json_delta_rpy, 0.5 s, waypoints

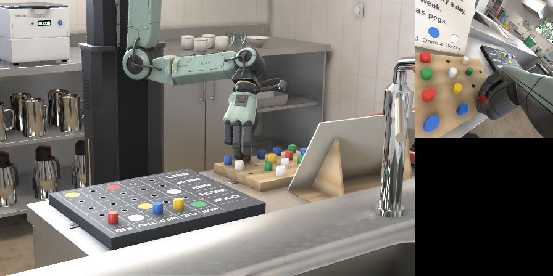R 431 74 21, 0 0 -100, 64 -77 0, 13, tips 20 42 148, 30 74 149, 8 73 149, -13 49 76. Camera 1855 -1032 511, -80 55 -24, 57 82 1

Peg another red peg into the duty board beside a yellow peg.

{"arm": {"position": {"x": 6.7, "y": -9.9, "z": 41.7}, "grip": 0.00, "thumb": {"thumb_x": 0.9, "thumb_y": 12.8, "thumb_z": -3.9}, "index": {"index_x": -1.1, "index_y": -7.0, "index_z": -2.3}, "middle": {"middle_x": 0.3, "middle_y": -7.8, "middle_z": -3.0}, "ring": {"ring_x": 0.0, "ring_y": 0.5, "ring_z": -4.6}}}
